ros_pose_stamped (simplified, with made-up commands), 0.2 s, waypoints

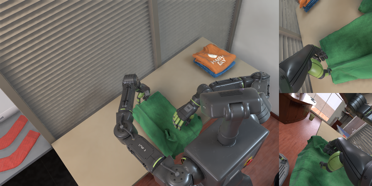R 301 -70 65, -1 30 -95, 9 95 30, 36, tips 15 22 124, 21 72 125, 4 72 125, -13 73 122, -27 74 110. L 574 -13 81, 1 29 -96, -12 95 29, 35, tips 15 -22 125, 21 -72 125, 4 -72 125, -13 -73 122, -28 -75 109. Base. Camera -174 439 1290, 52 -31 -79, -63 -77 -12
right_pose: {position: {x: 0.3007, y: -0.0700, z: 0.0648}, orientation: {x: -0.045, y: -0.988, z: -0.150, w: 0.010}}
right_gripper: {position: 0.0357}
right_thumb: {thumb_x: 0.0145, thumb_y: 0.0216, thumb_z: 0.1242}
right_index: {index_x: 0.0213, index_y: 0.0723, index_z: 0.1252}
right_middle: {middle_x: 0.0038, middle_y: 0.0723, middle_z: 0.1253}
right_ring: {ring_x: -0.0126, ring_y: 0.0728, ring_z: 0.1216}
right_little: {little_x: -0.0272, little_y: 0.0744, little_z: 0.1095}
left_pose: {position: {x: 0.5736, y: -0.0134, z: 0.0811}, orientation: {x: -0.061, y: 0.987, z: 0.147, w: 0.012}}
left_gripper: {position: 0.0355}
left_thumb: {thumb_x: 0.0146, thumb_y: -0.0218, thumb_z: 0.1247}
left_index: {index_x: 0.0210, index_y: -0.0721, index_z: 0.1255}
left_middle: {middle_x: 0.0043, middle_y: -0.0724, middle_z: 0.1253}
left_ring: {ring_x: -0.0128, ring_y: -0.0727, ring_z: 0.1218}
left_little: {little_x: -0.0280, little_y: -0.0746, little_z: 0.1094}
base: {forward: 0.0000, left: 0.0000, turn_left: 0.000}

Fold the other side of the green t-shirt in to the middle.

right_pose: {position: {x: 0.3227, y: -0.1108, z: 0.0833}, orientation: {x: -0.054, y: -0.993, z: -0.108, w: 0.009}}
right_thumb: {thumb_x: 0.0147, thumb_y: 0.0214, thumb_z: 0.1242}
right_index: {index_x: 0.0212, index_y: 0.0715, index_z: 0.1252}
right_middle: {middle_x: 0.0038, middle_y: 0.0719, middle_z: 0.1252}
right_ring: {ring_x: -0.0125, ring_y: 0.0729, ring_z: 0.1216}
right_little: {little_x: -0.0274, little_y: 0.0736, little_z: 0.1095}
left_pose: {position: {x: 0.5509, y: -0.0062, z: 0.1014}, orientation: {x: -0.062, y: 0.994, z: 0.087, w: 0.009}}
left_thumb: {thumb_x: 0.0148, thumb_y: -0.0222, thumb_z: 0.1247}
left_index: {index_x: 0.0209, index_y: -0.0723, index_z: 0.1254}
left_middle: {middle_x: 0.0043, middle_y: -0.0716, middle_z: 0.1252}
left_ring: {ring_x: -0.0128, ring_y: -0.0718, ring_z: 0.1217}
left_little: {little_x: -0.0279, little_y: -0.0740, little_z: 0.1094}
base: {forward: -0.0006, left: -0.0001, turn_left: 0.000}
